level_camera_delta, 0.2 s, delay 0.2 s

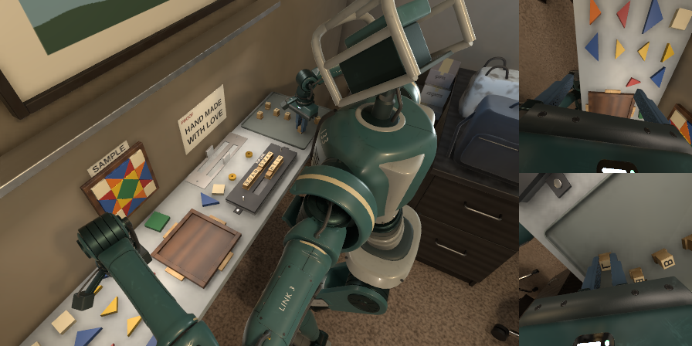R 159 775 970, 0 100 0, -64 0 77, 18. L -256 638 265, -1 100 0, -77 -1 63, 110. Base. Camera 802, -1 73 68, 100 1 0

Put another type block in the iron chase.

R500495500500500500491 L500500500 B500500500
